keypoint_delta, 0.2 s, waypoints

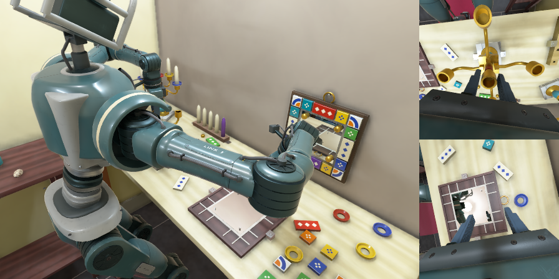R 195 555 680, -28 91 31, 75 0 66, 67. L -208 488 960, 1 100 0, -40 1 92, 36. Base. Camera 707, 1 53 85, 100 -1 0

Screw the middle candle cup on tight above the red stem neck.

R500501500500499500500499500 L500501500468499462533499536 B500500500
